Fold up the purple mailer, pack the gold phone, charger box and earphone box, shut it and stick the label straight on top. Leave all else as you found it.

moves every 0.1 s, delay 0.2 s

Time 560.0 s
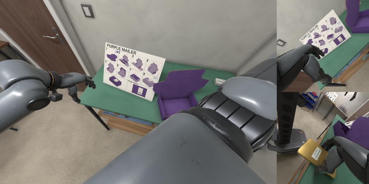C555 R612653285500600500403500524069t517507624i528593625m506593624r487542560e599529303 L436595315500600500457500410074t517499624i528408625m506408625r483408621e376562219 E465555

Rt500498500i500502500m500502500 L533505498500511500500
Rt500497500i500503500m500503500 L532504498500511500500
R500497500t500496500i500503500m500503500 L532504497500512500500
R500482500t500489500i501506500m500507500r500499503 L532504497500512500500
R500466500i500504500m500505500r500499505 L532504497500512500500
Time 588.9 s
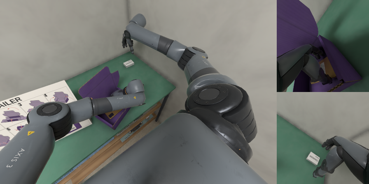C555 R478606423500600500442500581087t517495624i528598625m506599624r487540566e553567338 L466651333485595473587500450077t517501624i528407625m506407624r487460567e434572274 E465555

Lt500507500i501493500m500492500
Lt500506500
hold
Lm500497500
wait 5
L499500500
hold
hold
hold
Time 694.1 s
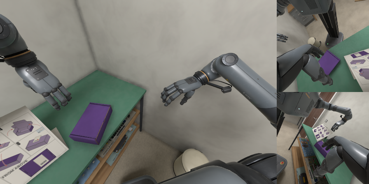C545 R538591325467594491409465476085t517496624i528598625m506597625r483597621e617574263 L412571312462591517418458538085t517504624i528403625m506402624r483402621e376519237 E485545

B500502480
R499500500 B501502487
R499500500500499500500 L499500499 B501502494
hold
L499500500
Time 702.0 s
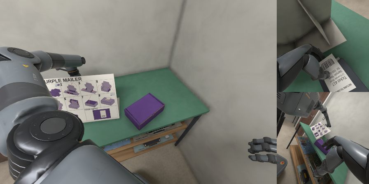C545 R595591264471594518420465549085t517496624i528598625m506597625r483597621e604574165 L384633392486590542472456585045t517484624i526422625m506422625r487460567e405540317 E532545

L500498499t500495500i499507500m500505500
Lt499496500i499507500m500505500
L500498499t499496500i499507500m500505500
L500499499t500495500i499507500m500505500
L500499499t500495500i499507500m500505500
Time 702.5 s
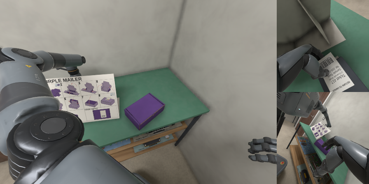C545 R595591264471594518420465549085t517496624i528598625m506597625r483597621e604574165 L383632392486590542472456585029t517478624i525433625m506430625r487460567e406541318 E532545

L501499499t500495500i499507500m500506500
Lt500495500i499507500m500506500
L500498499t500495500i499507500m500506500
L500498499t500494500i499507499m500506500
Lt500494500m500506500
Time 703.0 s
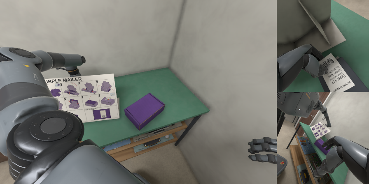C545 R595591264471594518420465549085t517496624i528598625m506597625r483597621e604574165 L384632392486590542472456585013t517471624i524443625m506439625r487460567e405540318 E532545

L500499499t500494499m500506499
Lt500494500m500506500
L500499499t500495498i500502499m500502499
L501498498t501489496i500506498m500503498r500500498
Lt502483493i499509496m500505496r500500497
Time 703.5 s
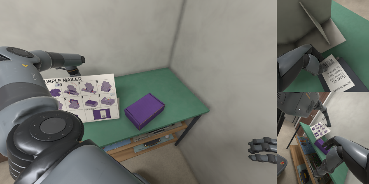C545 R595591264471594518420465549085t517496624i528598625m506597625r483597621e605574165 L384631391486590542472456585000t517465624i524448625m506447625r487460567e405539317 E532545

Lt502483493
Lt502483494i499509497m500504498r500500497
L501499498r500500497
Li499510496
Lr500500497
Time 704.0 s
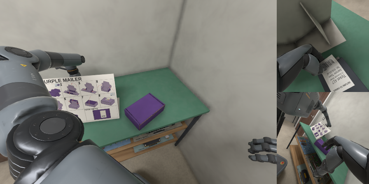C545 R595591264471594518420466549085t517496624i528598625m506597625r483597621e605574165 L384631391486590542471456585000t517462623i524449624m506451622r487460563e405539316 E532545

hold
hold
L500490501r500499497
L499481504
L498476506
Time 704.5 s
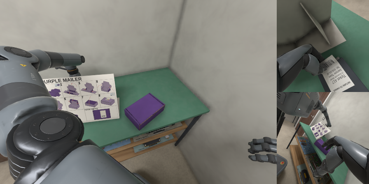C545 R595591264471594518420466549085t517496624i528598625m506597625r483597621e605574165 L384631391486590542471456585000t517462623i524450624m506452621r487460559e404539316 E532545

L498477506
L497477507t502488495r500499499
L497478508
L498478507
L499477505
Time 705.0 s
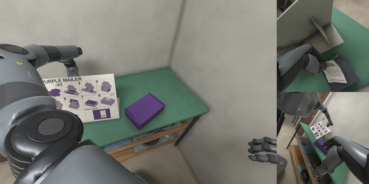C545 R595591264471594518420465549085t517496624i528598625m506597625r483597621e604574165 L382618395486590542472456585000t516459622i524450624m506451622r487458557e405537316 E532545

L499476503
L499476501
L500476500
L499479500t502488496i499510496m500503498
L500487500
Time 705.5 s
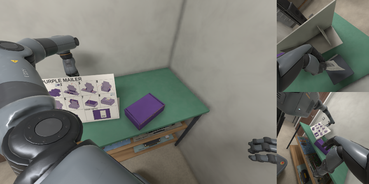C545 R595591264471594518420465549085t517496624i528598625m506597625r483597621e604574165 L382606397486590542472456585000t516459622i524450624m506451622r486458556e405535316 E532545

L500495500
hold
hold
L521498505500496499500
L542495510501492498500
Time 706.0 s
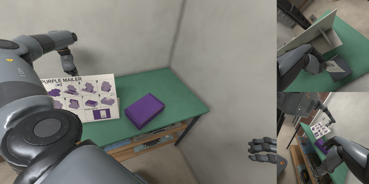C545 R595591264471594518420465549085t517496624i528598625m506597625r483597621e604574165 L382601397486590542472456585000t516460622i524450624m506451622r486458556e405533315 E532545

L552493513501491497500
L552493513501491497500e510496508
L551494513501492497500
L549494513501492497500
L549494512501491497500
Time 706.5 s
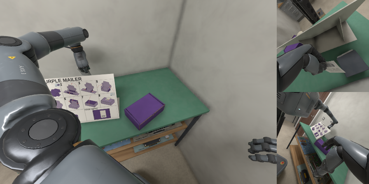C545 R595591264471594518420465549085t517496624i528598625m506597625r483597621e604574165 L404598403484590541458456579000t516460622i524450624m506451622r486458556e407532318 E532545

L550493511501491497500
L551492507502491497500
L551491503502491497500
L550490498501491498500
L550489495501492497500e506493502
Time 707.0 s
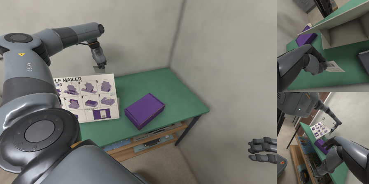C545 R595591264471594518420465549085t517496624i528598625m506597625r483597621e604574165 L431595408481589541444456570000t516460622i524450624m506451622r486458556e413532322 E532545

L549488491501492497500e504491500
L548488488501491497500t503489496i499510495m500504498
L547488485502491497500
L547489484502491497500
L545492481501491497500
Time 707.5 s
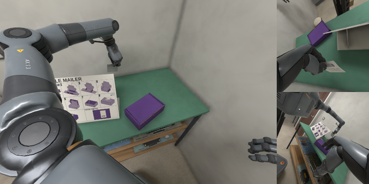C545 R595591264471594518420465549085t517496624i528598625m506597625r483597621e604574165 L457589404478589539431458559000t516460622i524450624m506451622r486458556e416529323 E532545

L544497477501491497500
L541502472501491497500
L537506468501492497500e496494495
L532512465501491497500e495496495
L529515463501491497500
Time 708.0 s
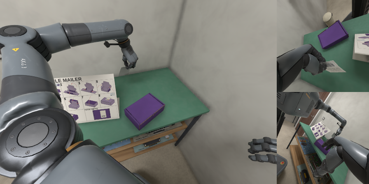C545 R595591264471594518420465549085t517496624i528598625m506597625r483597621e604574165 L481587391476589538420460545000t516460622i524450624m506451622r486458556e416527323 E532545

L527518462501492497500
L526519462501493498500
L526519461501495499500
L527518461500498499500
L525517465
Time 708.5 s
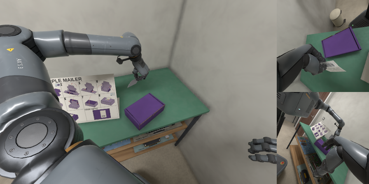C545 R595591264471594518420465549085t517496624i528598625m506597625r483597621e605574165 L496596371475590537413462532000t517460622i524450624m506451622r486458556e413527321 E532545

L521515470
L516511477e507499505
L510507484
L505503492
L501502497
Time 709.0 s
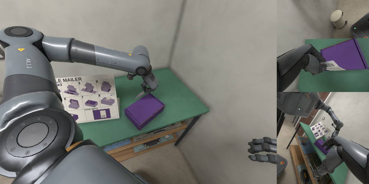C545 R595591264471594518420465549085t517496624i528598625m506597625r483597621e604574165 L508603355475590536413463532000t517460622i524450624m506451622r486458556e417528324 E532545

hold
hold
Lt503491497i499509496m500503498
Lt502493498i499508497m500502499
Lt502495498i499507497m500501499
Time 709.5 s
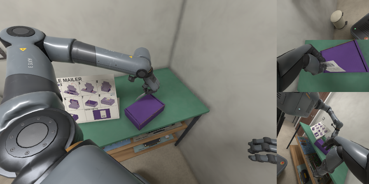C545 R595591264471594518420465549085t517496624i528598625m506597625r483597621e604574165 L508604353475590536413463532000t517460622i524450624m506451622r486458556e418528324 E532545

hold
Lt502496499
Li500506498m500501500
Lt501496499m500500501
hold
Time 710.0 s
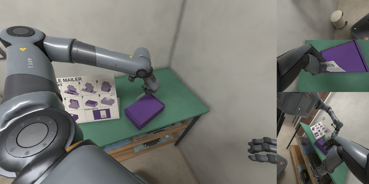C545 R595591264471594518420465549085t517496624i528598625m506597625r483597621e604574165 L508604353475590536413463532000t517461623i524451624m506451621r486458556e417528324 E532545

Lt501496499i500505498m500500499
hold
L500501500
L500509499501499499500t502496499
L501518497502498498500m500501500
